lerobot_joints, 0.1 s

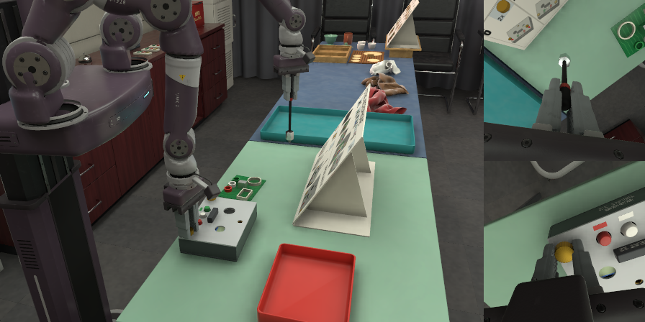R joints -16 32 61 95 2 -8 -145, 290 -122 866, 0 0 -100, 34 94 0, 23. L joints 21 38 25 74 0 43 95, 496 358 1037, 0 0 -100, -89 -45 0, 13. Torso joints 847. Base. Camera 558 -917 1451, -15 88 -45, 99 15 -3
{"right_j1.pos": -16.3, "right_j2.pos": 31.5, "right_j3.pos": 61.5, "right_j4.pos": 94.7, "right_j5.pos": 1.6, "right_j6.pos": -7.6, "right_j7.pos": -145.3, "right_grip.pos": 24, "left_j1.pos": 21.2, "left_j2.pos": 38.1, "left_j3.pos": 25.0, "left_j4.pos": 73.8, "left_j5.pos": 0.1, "left_j6.pos": 43.0, "left_j7.pos": 95.4, "left_grip.pos": 14, "t1.pos": 846.8, "forward.pos": 0.0, "left.pos": 0.0, "turn_left.pos": 0.0}

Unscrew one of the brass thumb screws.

{"right_j1.pos": -16.6, "right_j2.pos": 32.0, "right_j3.pos": 60.6, "right_j4.pos": 95.5, "right_j5.pos": 2.0, "right_j6.pos": -8.0, "right_j7.pos": -156.4, "right_grip.pos": 0, "left_j1.pos": 21.3, "left_j2.pos": 37.8, "left_j3.pos": 25.3, "left_j4.pos": 73.7, "left_j5.pos": 0.2, "left_j6.pos": 43.1, "left_j7.pos": 95.4, "left_grip.pos": 0, "t1.pos": 846.5, "forward.pos": 0.1, "left.pos": -0.1, "turn_left.pos": 0.0}
